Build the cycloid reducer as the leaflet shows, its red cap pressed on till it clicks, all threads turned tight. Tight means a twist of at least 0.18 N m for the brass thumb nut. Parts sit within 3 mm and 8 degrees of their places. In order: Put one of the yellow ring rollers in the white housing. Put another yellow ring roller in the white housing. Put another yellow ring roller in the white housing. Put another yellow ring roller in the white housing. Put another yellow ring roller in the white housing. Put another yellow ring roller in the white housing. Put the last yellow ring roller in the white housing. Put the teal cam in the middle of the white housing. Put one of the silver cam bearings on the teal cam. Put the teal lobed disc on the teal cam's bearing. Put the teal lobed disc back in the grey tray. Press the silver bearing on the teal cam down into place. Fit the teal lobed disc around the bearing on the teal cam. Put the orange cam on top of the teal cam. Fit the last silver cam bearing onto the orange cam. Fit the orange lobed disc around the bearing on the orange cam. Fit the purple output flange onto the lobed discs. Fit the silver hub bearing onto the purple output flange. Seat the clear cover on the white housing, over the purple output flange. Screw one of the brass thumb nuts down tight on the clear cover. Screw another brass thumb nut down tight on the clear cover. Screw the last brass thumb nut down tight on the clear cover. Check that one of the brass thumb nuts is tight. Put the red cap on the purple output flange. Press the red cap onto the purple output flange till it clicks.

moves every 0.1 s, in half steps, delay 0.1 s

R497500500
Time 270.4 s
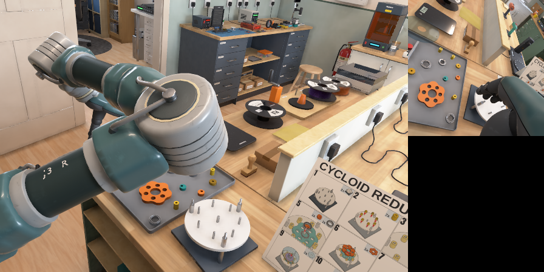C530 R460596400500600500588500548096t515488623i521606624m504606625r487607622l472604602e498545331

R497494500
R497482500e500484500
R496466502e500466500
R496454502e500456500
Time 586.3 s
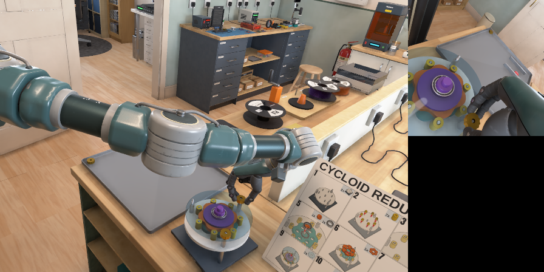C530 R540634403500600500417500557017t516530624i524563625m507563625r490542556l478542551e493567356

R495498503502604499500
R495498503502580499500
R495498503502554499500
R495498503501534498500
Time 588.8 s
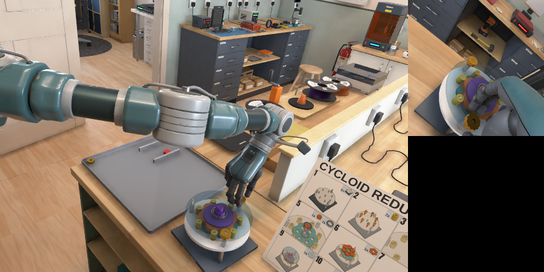C530 R540634403500600501439500421032t515524624i523570626m506570625r490540565l479539559e495564374

R498498501499380502500
R496500501498380501500
R496500501498382499500e487476432
R496500501500382500500
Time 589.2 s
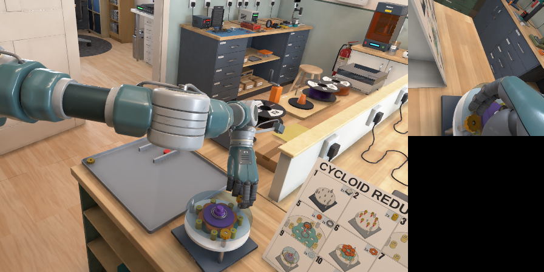C530 R541634403499600500521500402032t515524624i523570626m506570625r490540565l479539560e495559363

R494498500500380500500
R494500500500380500500
R496500501500380500500
R496500501500384500500
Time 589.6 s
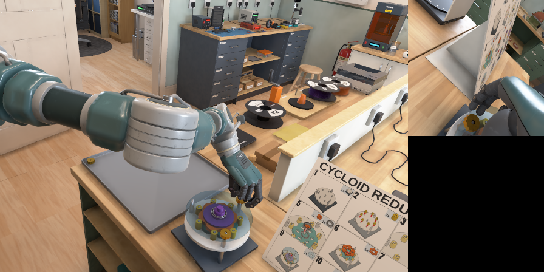C530 R540634403500600500587500451032t515524624i523570626m506570625r490540565l479539560e490557345

R496498501500402500500
R496496499502422501500
R498498499502448501500
R498498499502468499500
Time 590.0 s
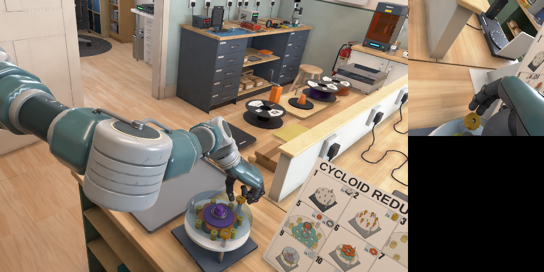C530 R540634403500600499599500515032t515524624i523570626m506570625r490540565l479539560e481559329

R498498501501484498500
R498498499
hold
hold
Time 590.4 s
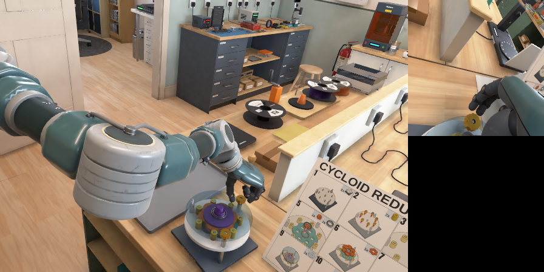C530 R540634403501600499597500525032t515524624i523570626m506570625r490540565l479539560e479559326

Rt500504500i500494500m500495500
R496498499502502501500
Rt500504500i500493500m500495500
R496498501500502500500t500504500i500493500m500495500
Ri500498499m500495500
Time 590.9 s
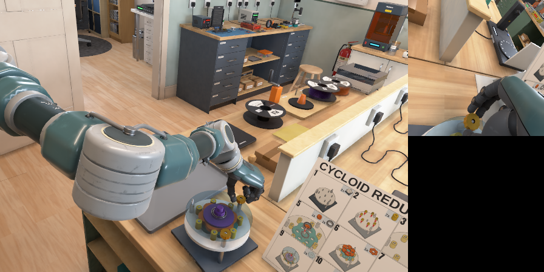C530 R540634403500600500597500524023t515527624i523565626m506566625r490540565l479539560e479559326

R496500501500504500500t500501500i500497499m500499500
R496500501500516500500t501508498i499494498m500496498r500500499l500500499
R496498501500536500500t502516495i499490497m499492496r500500497l500500497
R498500501500570500500t502521493i498487496m499489495l501500497
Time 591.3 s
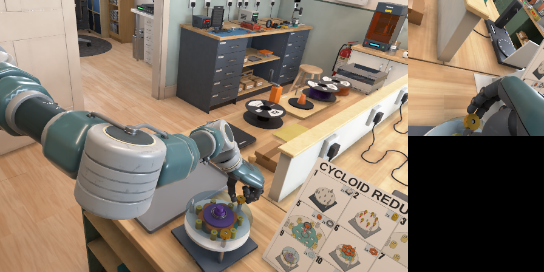C530 R540634403500600500598500519021t515528624i524563626m507564626r490540565l479539560e480559327

R500498500500604500500r500500497
R500498500498620499500t503517494r500500497l501501497
R500496500498624499500t504520494i498488496m500490496
R501496498498624499500r500500497l500500498
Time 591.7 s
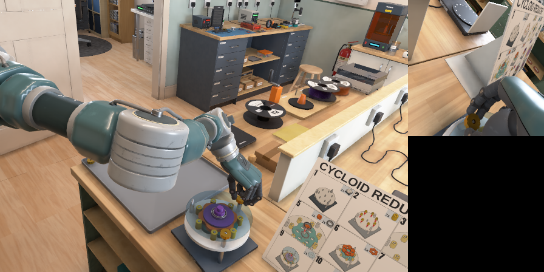C530 R540634403500600501590500457017t514530624i524561625m506563625r491540562l479539556e488559340

R499496498500624500500r500500497l500500498
R498496499500624500500t505521493i498490497l500500498
R498496499500626500500e519494593
R498496499500626500500r499501499l500501498
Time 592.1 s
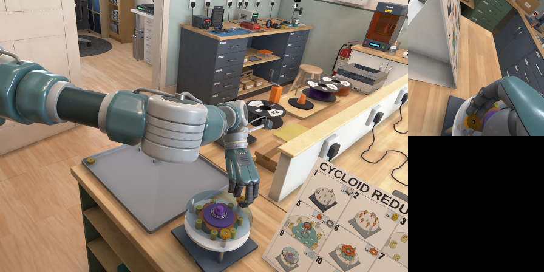C530 R540635403500600500524501403017t513529624i524561625m506563625r491540558l479540553e494561359

R498494499501624498500
R498496499501624498500
R496496499502624499500t505520494i497488496r500502499l500501499
R496496499502624499500
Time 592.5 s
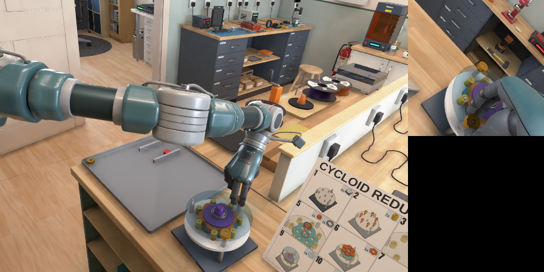C530 R540635403500600500441500420017t514530624i525561626m506563625r490541557l479541551e495563373

R496496499502624499500
R496498499502624499500
R496498499502624499500
R496498499502624499500
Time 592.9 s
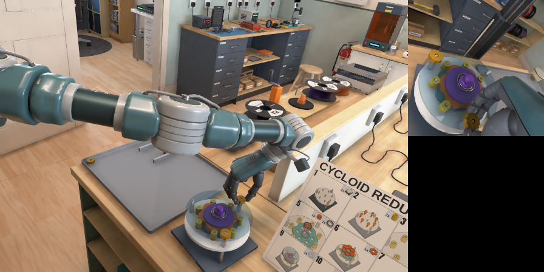C530 R540635403500600500400500495018t515530624i524562626m506563625r490542556l478542551e495568372

R496498501502624499500e478490383
R496498501502624499500
R496500501502622499500
R496500501502604499500
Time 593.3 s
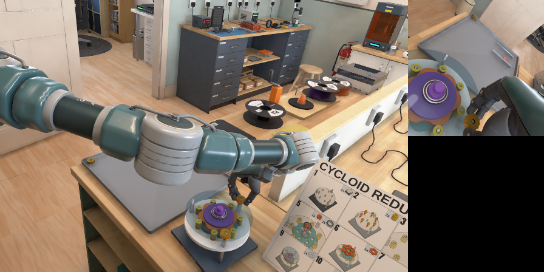C530 R540634403500600500424500565018t515530624i524562626m506563625r490542556l478542551e491566349

R495498503502580499500
R495500503501554498500
R496498501501534498500t504518494i498490496m500493497r500501499
R496498501501516498500t504516495i499491497m500494498
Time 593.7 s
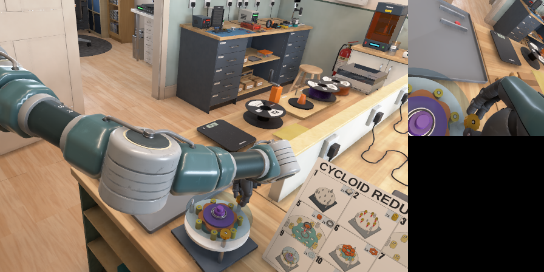C530 R540634403500600500485500599018t515529624i524561626m506562625r490542556l478542551e484564333

Rt504515495i499492497
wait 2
Rt502508498i499496499m500497499
R496498501500498500500t500500501i500500501m500501500
R496498501500494500500t500499500i500501500
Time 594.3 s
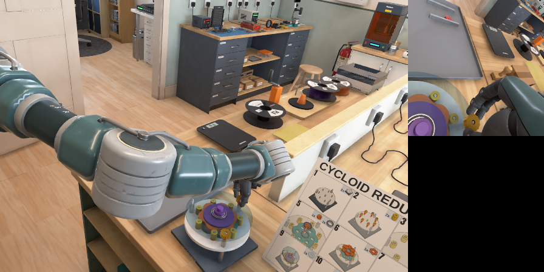C530 R540634403501600500492500600018t515528624i524561625m507562625r490543556l478542551e482563331

R496498501500488500500t500499500i500502500m500502500
R496500499500470500500t500499500i500503500m500502500
R498500499500446500500t501498500i500503500m500503500
R498498499498416499500t500496500i500507500m500505500r500498504l500499503
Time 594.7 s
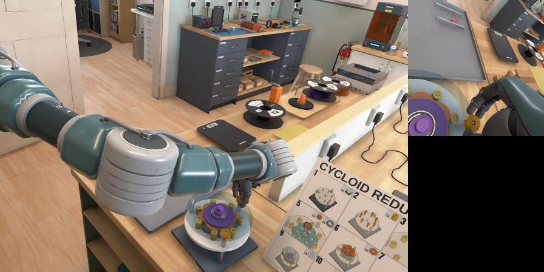C530 R540634403500600500482500598023t515526625i524563626m507565625r490543556l478542551e484564333

R498498499498394499500t500497500
R498496499498382499500t500499500r500498507l501498506
R498496499498380501500l500499503
R496494499498378501500r500499504
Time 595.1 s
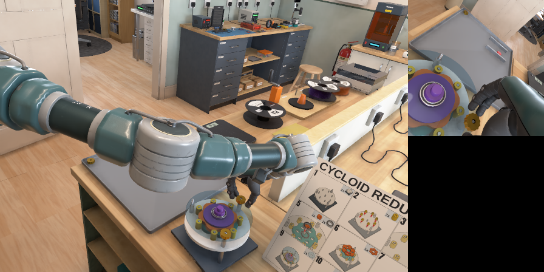C530 R540635403501600501423500564032t515523625i524570626m507570625r490541560l478540554e492568352

R496494499498378501500l500500502e512498616
R496494499498380499500r500500502
R499496498498380499500r500500502
R499498498498380499500l500500502
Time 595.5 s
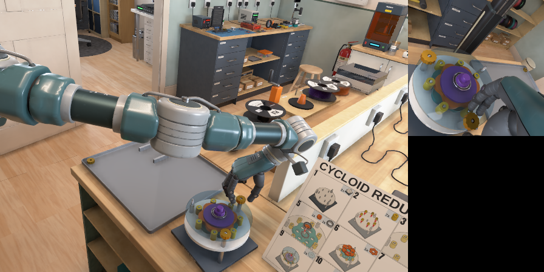C530 R540634403500600502401500484032t515523625i524570626m507570625r490540564l478539557e495568373

R499498498496378499500
R498498499498380499500
R496498499498380499500l501500501e501470463
R496498501500380500500
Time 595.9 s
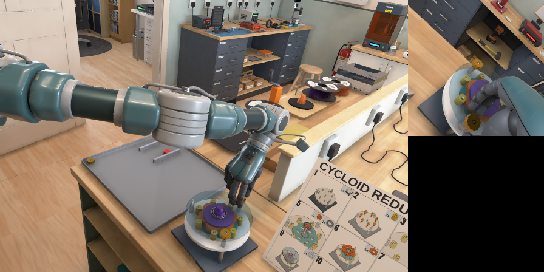C530 R541634403500600501448500415032t515523625i524570626m507570625r490540566l478539559e495563372

R496498501500380500500
R496500501499382502500
R496500501500380500500
R496500501500380500500e475486414
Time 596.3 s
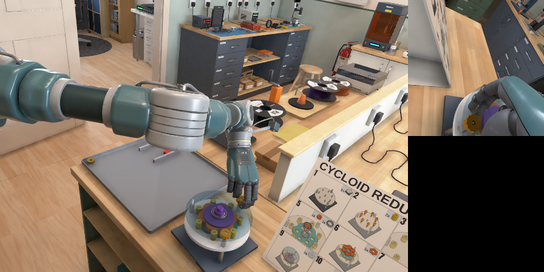C530 R540634403499600500530500405032t515523625i524570626m507570625r490540566l479539560e494558359

R496500501500380500500
R495500503500382500500
R494500500500384500500
R496498499500400500500
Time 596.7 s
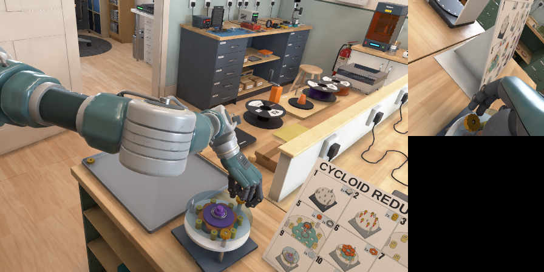C530 R540635403499600500592501461032t515523625i524570626m507570625r490540566l479539560e487557340

R496498499501422498500
R498498499502448499500
R498498499502468501500
R498498499502484501500
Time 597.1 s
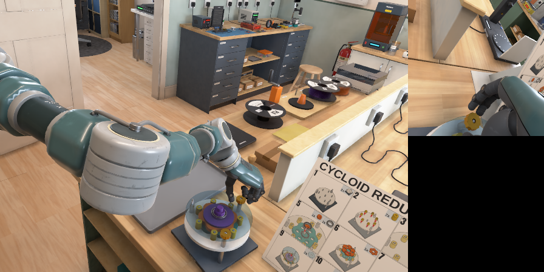C530 R540634403500600499598500518032t515523625i524570626m507570625r490540566l479539560e480559327

hold
hold
hold
Rt500506500i499493500m500495500
R498498499498502499500
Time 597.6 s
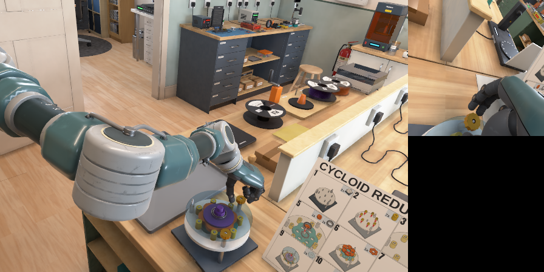C530 R540634403500600500597500525032t515523625i524570626m507570625r490540566l479539560e479559326

Rt500506500i500493500m500495500
R498498501500502500500t500505500i500495500m500495500
Rt500500499i500498500m500495500
R496500501500504500500t501506498i499495498m500498499
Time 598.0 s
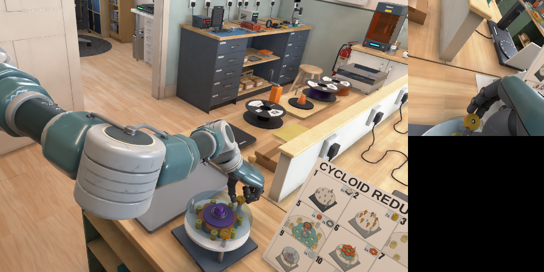C530 R540634403500600500597500524021t515528625i524564626m507565626r490540566l479539560e479559326

R496500501500516500500t501514496i499492497m499495497r500501498l500500498
R496498501500536500500t502522493i498489496m499492495r500500497
R498498499500572500500t503522493i498488496m499490496l501500497
R500498500500604500500r500500497e545484580
